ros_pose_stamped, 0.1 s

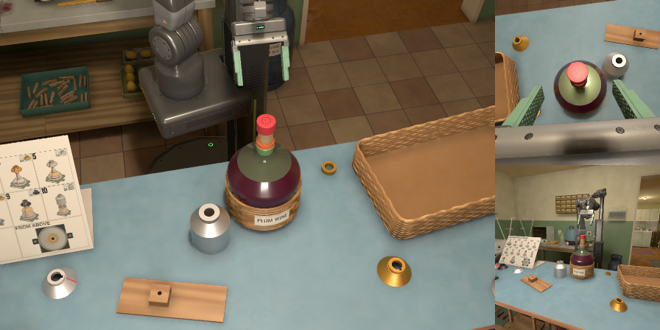R -11 439 403, 13 56 -82, 97 -22 0, 90. Base. Camera 375 1258 1230, -25 -57 -78, -92 39 1
pose: {position: {x: -0.0111, y: 0.4389, z: 0.4033}, orientation: {x: -0.745, y: -0.595, z: -0.238, w: 0.188}}
gripper: {position: 0.0900}
base: {forward: 0.0000, left: 0.0000, turn_left: 0.000}

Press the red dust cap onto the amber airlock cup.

pose: {position: {x: -0.0121, y: 0.4350, z: 0.4108}, orientation: {x: -0.745, y: -0.595, z: -0.238, w: 0.186}}
